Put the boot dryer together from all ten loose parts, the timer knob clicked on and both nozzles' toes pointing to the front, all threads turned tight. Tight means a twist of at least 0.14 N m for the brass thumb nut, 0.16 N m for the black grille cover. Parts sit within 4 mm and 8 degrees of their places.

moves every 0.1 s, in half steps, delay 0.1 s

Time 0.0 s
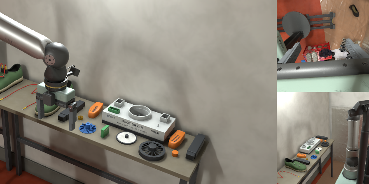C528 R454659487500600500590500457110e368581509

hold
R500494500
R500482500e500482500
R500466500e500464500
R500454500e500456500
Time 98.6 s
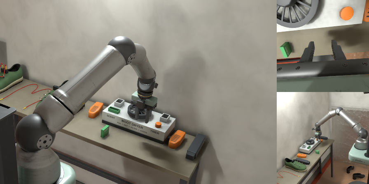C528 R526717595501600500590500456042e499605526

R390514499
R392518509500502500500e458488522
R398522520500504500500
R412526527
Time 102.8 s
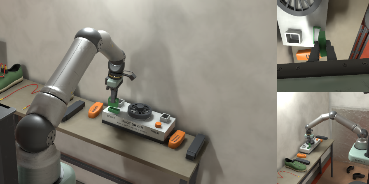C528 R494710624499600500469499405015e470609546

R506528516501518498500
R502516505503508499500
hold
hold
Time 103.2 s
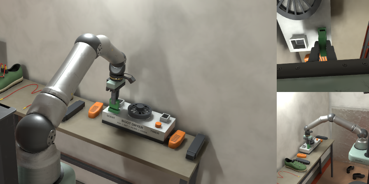C528 R495715627500600500457500410015e469615550

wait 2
R502504501
R501508503
R500510500
R500510500
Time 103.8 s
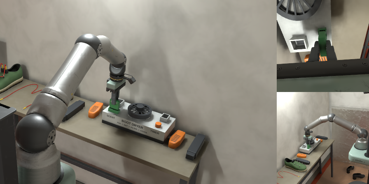C528 R495716627500600500457500410015e470616550

R500510500
R500510500
R500512500
R500518500
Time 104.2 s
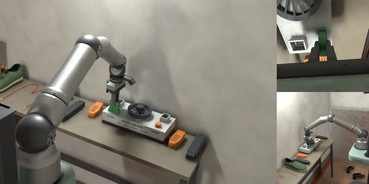C528 R495717627500600501457500410015e470617551

R500520500
R500522500
R500526500
R500526500
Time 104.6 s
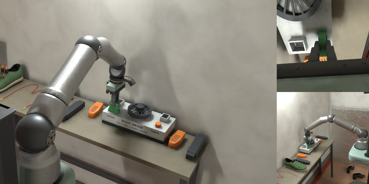C528 R495718627500600501457500409015e470618551

R500528500
R500530500
R500530500
R500530500
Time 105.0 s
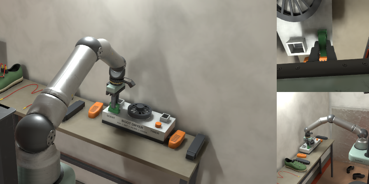C528 R495721627500600500457500409015e470619552

R500532500
R500536500
R501502503
hold
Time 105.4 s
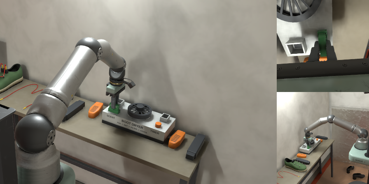C528 R495721627500600500457500409015e470620552

R500502500
hold
hold
hold
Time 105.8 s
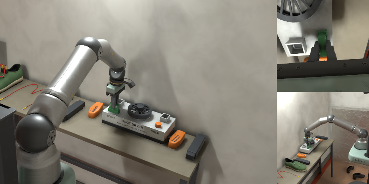C528 R495721627500600500457500410015e470619552

R500500500
R500498500
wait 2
R500498500500500500540
R500498500500500500540
R500498500500500500534
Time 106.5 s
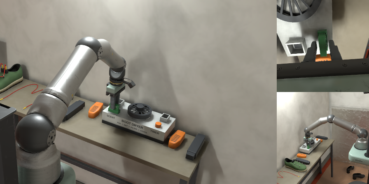C528 R495721627500600500457500410045e470619552

hold
hold
hold
R496490500499496497500
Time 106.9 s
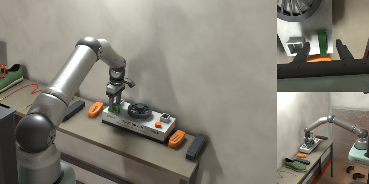C528 R495721627500600500457500410064e470619552

R487468500498488495500
R466458502496474489500
R441464503494460484500
R426476507494452480500
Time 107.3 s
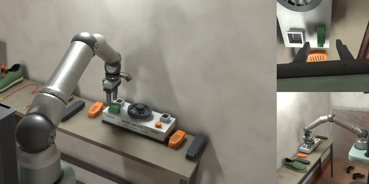C528 R489714627506600499471500404064e466615551

R428486508496448476500
R432496508499446475500
R434502509502446477500
R436506510504448478500
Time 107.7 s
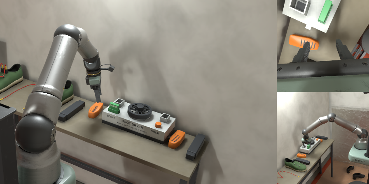C528 R473712629524597503512500401064e451609550

R439510511507448477500
R439516511508446477500
R437520512510446478500
R436522514514448480500
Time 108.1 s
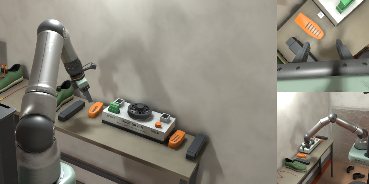C528 R460714631536591521551500414064e437605548

R434526513515448483500
R432534512517448484500
R431544514518450486500
R439546511516458490500
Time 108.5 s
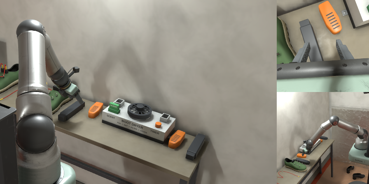C528 R445721634534582546581500441064e420606546

R459540507512470493500
R476528504508482497500
R489512504504492500500
hold
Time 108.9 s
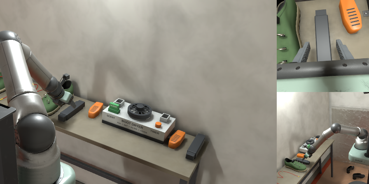C528 R436729636526577558591500458064e399618543

hold
R501520498
R501540498
R500546500
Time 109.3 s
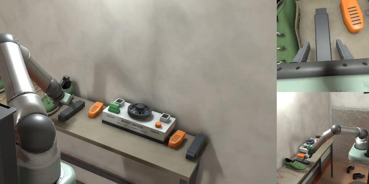C528 R436732636526577558591500459064e397620543

R500544500
R498540499
R500534500
R500518500
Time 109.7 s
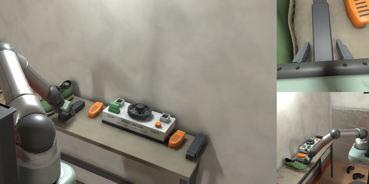C528 R436741636526577558591500459064e393630545

R500506500
hold
hold
R500500500500500500460
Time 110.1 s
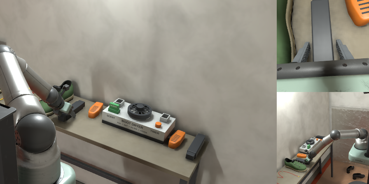C528 R436743636526577559591500459064e392632545

R500498500500500500460
R500500500500500500460
R500500500500500500490
R500496500498502499490
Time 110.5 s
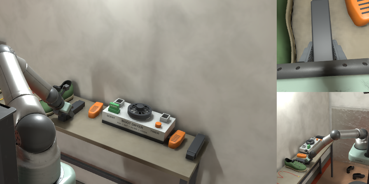C528 R436743636526577558591500459043e393632545

R501474498497504501490
R504450497494508504500
R507432494486516507500
R511420492479524512500
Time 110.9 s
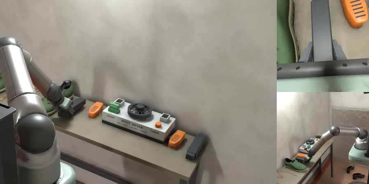C528 R437736635528579554589500454043e398624546

R517408488476530518500
R523402484472536522500
R526406481469540528500
R531410481469540532500
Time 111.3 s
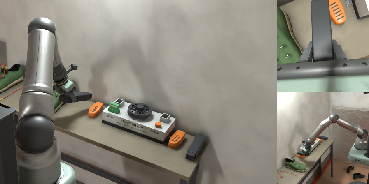C528 R441715632527591530574500433043e429604546

R534416485470540535500
R537422487474542536500
R542428491478544538500
R545432493482542538500
